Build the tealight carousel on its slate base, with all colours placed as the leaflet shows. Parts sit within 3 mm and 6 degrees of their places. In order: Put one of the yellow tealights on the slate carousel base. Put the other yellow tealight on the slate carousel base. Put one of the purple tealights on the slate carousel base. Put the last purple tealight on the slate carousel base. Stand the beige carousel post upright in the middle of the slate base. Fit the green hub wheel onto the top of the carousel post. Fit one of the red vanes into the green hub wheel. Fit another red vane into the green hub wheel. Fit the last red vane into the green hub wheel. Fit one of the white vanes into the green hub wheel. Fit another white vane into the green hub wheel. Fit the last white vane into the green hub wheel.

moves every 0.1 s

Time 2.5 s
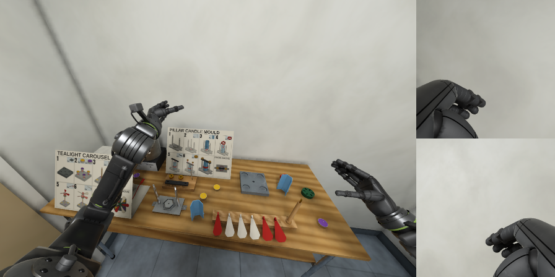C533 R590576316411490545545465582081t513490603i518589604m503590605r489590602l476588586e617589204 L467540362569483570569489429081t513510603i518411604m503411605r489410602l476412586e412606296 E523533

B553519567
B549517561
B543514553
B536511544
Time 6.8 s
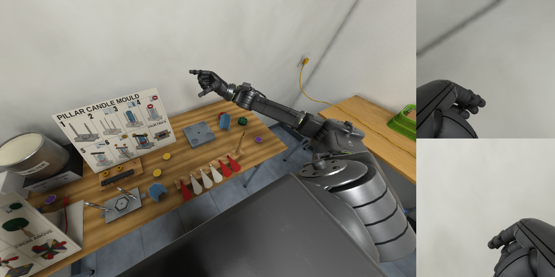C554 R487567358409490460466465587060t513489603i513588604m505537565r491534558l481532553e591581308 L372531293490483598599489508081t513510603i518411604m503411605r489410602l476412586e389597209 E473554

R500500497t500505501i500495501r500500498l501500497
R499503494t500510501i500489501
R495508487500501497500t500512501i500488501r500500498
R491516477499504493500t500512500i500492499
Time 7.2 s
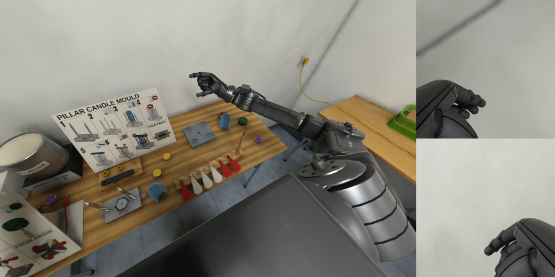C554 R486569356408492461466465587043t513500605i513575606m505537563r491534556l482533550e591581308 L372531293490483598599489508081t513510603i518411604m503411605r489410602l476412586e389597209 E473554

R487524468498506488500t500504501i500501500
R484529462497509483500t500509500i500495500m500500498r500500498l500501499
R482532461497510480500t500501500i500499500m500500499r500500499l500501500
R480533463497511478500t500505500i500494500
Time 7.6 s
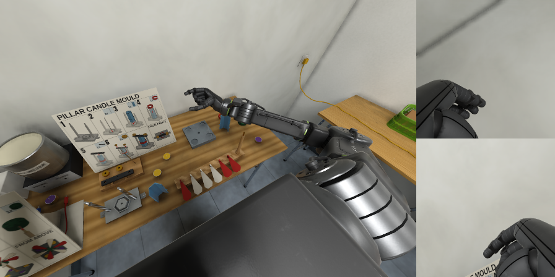C554 R480579346405508470469474592035t513507605i513572606m505537562r491534555l482533549e594583303 L372531293490483598599489508081t513510603i518411604m503411605r489410602l476412586e389597209 E473554

R479535466497512477500t500508500i500492500m500500498r500501498l500500498
R478537469497512477500t500499500i500501500m500500501r500500501l500499501
R477538473497512477500i500503499
R475540478497511477500l500500501
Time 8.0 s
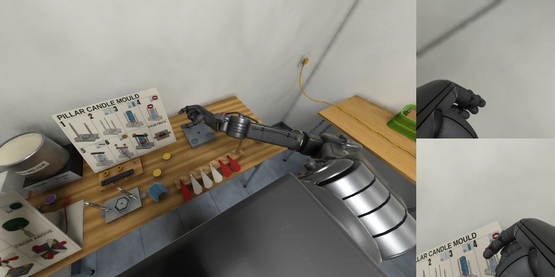C554 R473592336406531483477485596034t513507605i513571605m505537562r492534555l482533550e592589301 L372531293490483598599489508081t513510603i518411604m503411605r489410602l476412586e389597209 E473554

R474542483496511477500e467526509
R473543489496512477500e460528510
R473543494496512477500
R473544497497512477500
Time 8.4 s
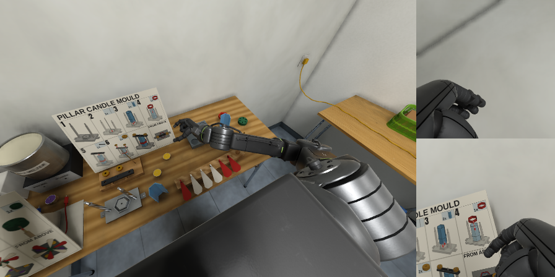C554 R465605334414550492486493599036t513506605i513572605m505537562r492534556l482533550e580598304 L372532293490483598599489508081t513510603i518411604m503411605r489410602l476412586e389597209 E473554

R473545498497512477500
R473545498497512477500
R475544498497511478500e446521502
R477544498497509481500e452517500
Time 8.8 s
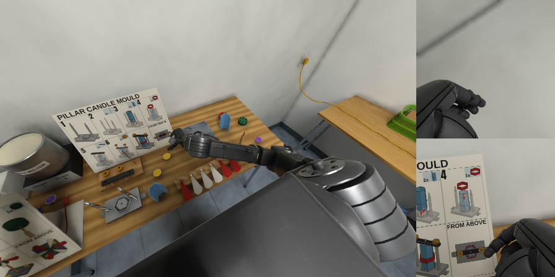C554 R456623334431572501499499600036t513506605i513572605m505537562r492534556l482533550e563607304 L372532293490483598599489508081t513510603i518411604m503411605r489410602l476412586e389597209 E473554

R481538498498507486500e463512498
R487528499
R493517499
hold
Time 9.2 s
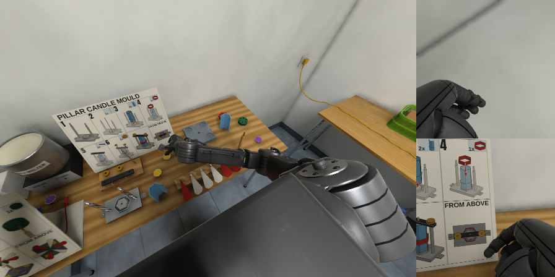C554 R452633333438579503504500600036t513506605i513572605m505537562r492534556l482533550e553610303 L372532293490483598599489508081t513510603i518411604m503411605r489410602l476412586e389597209 E473554

hold
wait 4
R502498499
hold
hold
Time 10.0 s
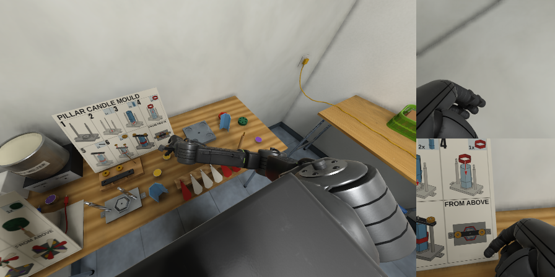C554 R452633333438579503504500600036t513506605i513572605m505537562r492534556l482533550e553611303 L372532293490483598599489508081t513510603i518411604m503411605r489410602l476412586e389597209 E473554

R502499500
hold
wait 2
R501503500
R501508501
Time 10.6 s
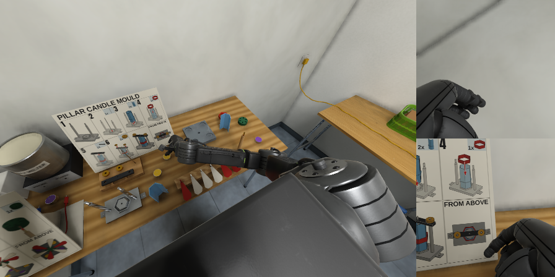C554 R452633333438579503504500600036t513506605i513572605m505537562r492534556l482533550e553610303 L372532293490483598599489508081t513510603i518411604m503411605r489410602l476412586e389597209 E473554

R500520503
R500530505
R500538506
R500538506e497505494
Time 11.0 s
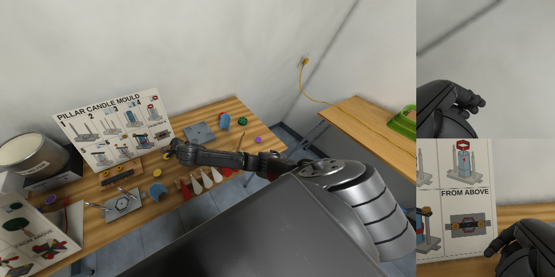C554 R452640335438579503504500600036t513506605i513572605m505537562r492534556l482533550e553612301 L372532293490483598599489508081t513510603i518411604m503411605r489410602l476412586e389597209 E473554

R500530504
R500520503
R501510501
hold
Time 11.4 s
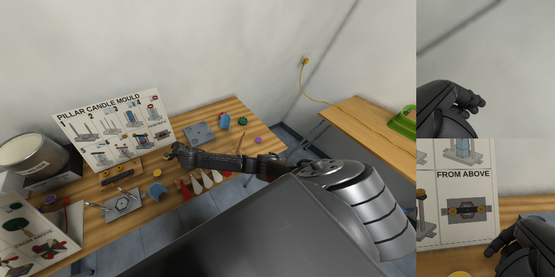C554 R451649336438579503504500600036t513506605i513572605m505537562r492534556l482533550e553613300 L372531293490483598599489508081t513510603i518411604m503411605r489410602l476412586e389597209 E473554

hold
hold
R499502499
R496506499
R490512499499500499500
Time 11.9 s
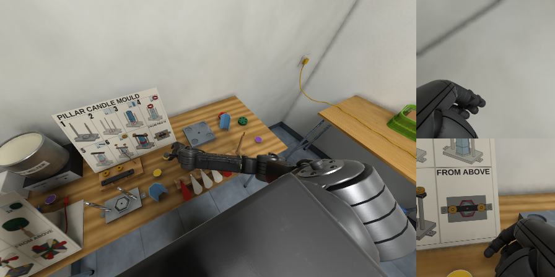C554 R451650336438579503504500600036t513506605i513572605m505537562r492534556l482533550e552613299 L372531293490483598599489508081t513510603i518411604m503411605r489410602l476412586e389597209 E473554

R486517500
R485519500
R487517500500501500500t500501499i500496500
R491512500t500503499i500494500
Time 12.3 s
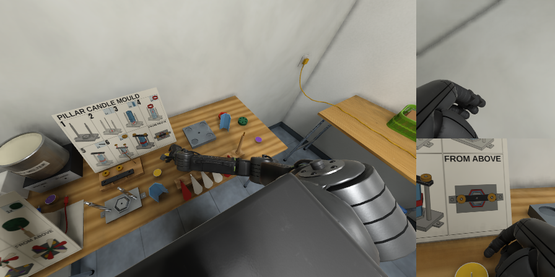C554 R446656336439579502504501600036t513506605i513572605m505537562r492534556l482533550e547615298 L372532293490483598599489508081t513510603i518411604m503411605r489410602l476412586e389597209 E473554

R494507499t500504500
R498504499t500505500i500495500
Rt500505500i500495500
R501500500t500504500i500495500
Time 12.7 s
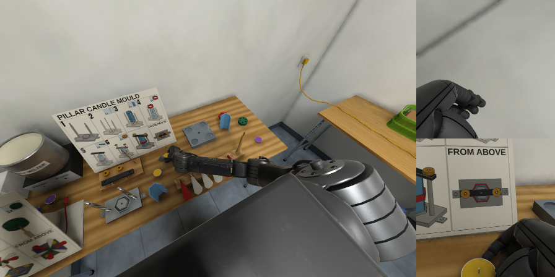C554 R445659336439579502505501600027t513511604i513565605m505537562r492534556l482533550e544616297 L372531293490483598599489508081t513510603i518411604m503411605r489410602l476412586e389597209 E473554

Rt500504500i500496500
Rt500504500i500496500
Rt500504500i500496500
Ri500497500
Rt500508499i501493499m500500498r500500498l501500499
Rt500512498i501489498m500500497l501500498
Rr500500497
R501498499m500500497l501500498
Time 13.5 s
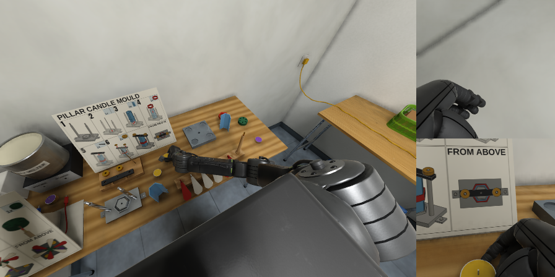C554 R445658337439579503505501600021t513515604i513561605m505537560r492534554l482533548e544616297 L372531293490483598599489508081t513510603i518411604m503411605r489410602l476412586e389597209 E473554

R501495499t501510499r500500498l500500498
R505490502t501509499i501491498m500500497r500500498
R511483508t501508499r500500498l500500498e510493510
R522479518500504500500m500500497r500500498e517491512
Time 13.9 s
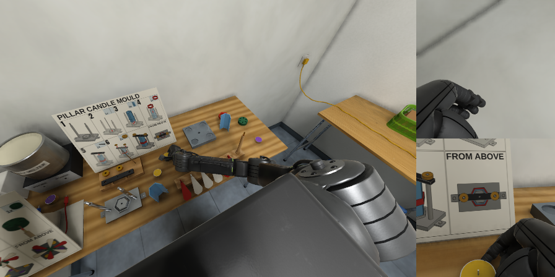C554 R446656337439579503505501600021t513515605i513561605m505537557r492533551l482533546e546615298 L372531293490483598599489508081t513510603i518411604m503411605r489410602l476412586e389597209 E473554

R534479529500511500500i501492499r500500498l500501498e521491511
R544482538500518500500m500500498r500501498e523493507
R550485542501522500500t500508499e521495503
R552488544501525500500i501492499e518495502
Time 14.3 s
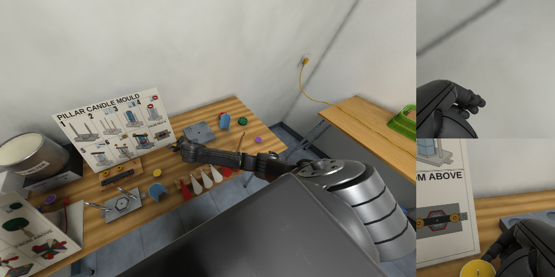C554 R456650346440579510517501598021t513515605i513561605m505537555r492534549l482534544e553612301 L372531293490483598599489508081t513510603i518411604m503411605r489410602l476412586e389597209 E473554

R552490544501526500500r500501500e515496502
R552492544500527500500e511496502
R552493544500527500500e509496503
R553494545500527500500e506495504
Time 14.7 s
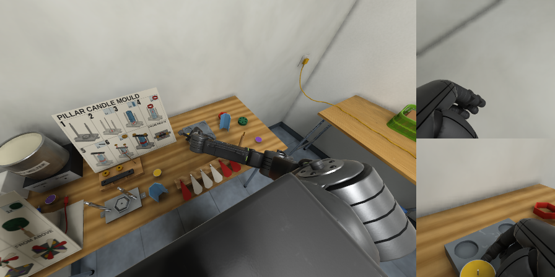C554 R475647363446579529548501588021t513515605i513561606m505537554r492535549l482534544e557611301 L372531293490483598599489508081t513510603i518411604m503411605r489410602l476412586e389597209 E473554

R553495545501526500500e503495505
R549497542501524500500e502495506
R543499537501519500500
R533502528501513500500
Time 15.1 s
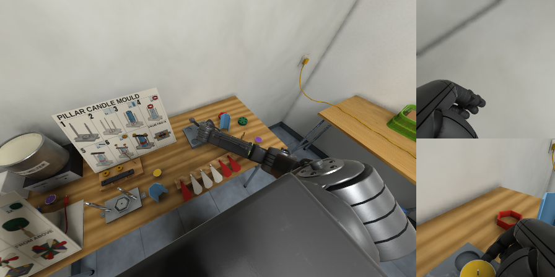C554 R489646377454579541567500574021t513515605i513561606m505537554r492535549l482534544e559609303 L372532293490483598599489508081t513510603i518411604m503411605r489410602l476412586e389597209 E473554

R522503518
R512503509500503499500
hold
hold
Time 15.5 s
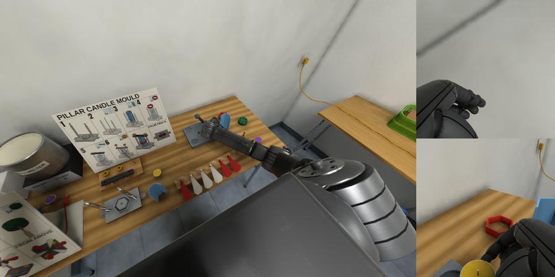C554 R496647383458579545573500568021t513515605i513561606m505537554r492535549l482534544e560608304 L372531293490483598599489508081t513510603i518411604m503411605r489410602l476412586e389597209 E473554

hold
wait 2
R498499502
R495500505
R488502512
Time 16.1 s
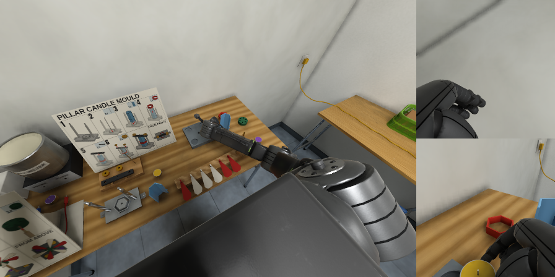C554 R496647384459579545574500568021t513515605i513561606m505537554r492535549l482534544e558608304 L372531293490483598599489508081t513510603i518411604m503411605r489410602l476412586e389597209 E473554

R483504517
R483508516
R488509512
R494509506
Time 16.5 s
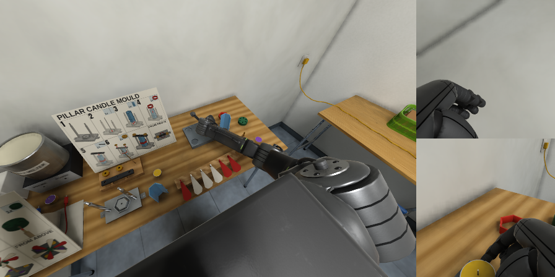C554 R491649389459579545574500568021t513515605i513561606m505537554r492535549l482534544e551608306 L372531293490483598599489508081t513510603i518411604m503411605r489410602l476412586e389597209 E473554

R498506502
R500504500
R501503499
R501503499
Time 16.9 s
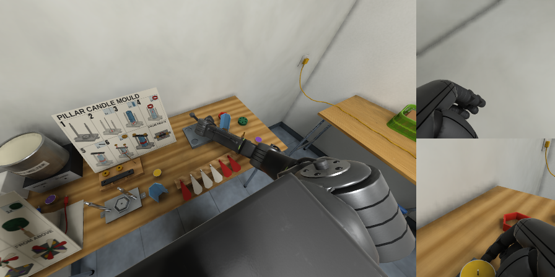C554 R490651390458579545573500568021t513515605i513561606m505537554r492535549l482534544e549608306 L372531293490483598599489508081t513510603i518411604m503411605r489410602l476412586e389597209 E473554

R501503499
R501503499
R501503499
R500503499
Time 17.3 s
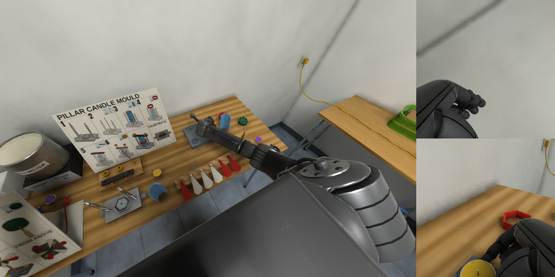C554 R490653389459579545574500568021t513515605i513561606m505537554r492535549l482534544e549609306 L372531293490483598599489508081t513510603i518411604m503411605r489410602l476412586e389597209 E473554

hold
R500502499
R501501499
Rt501507499m500500501
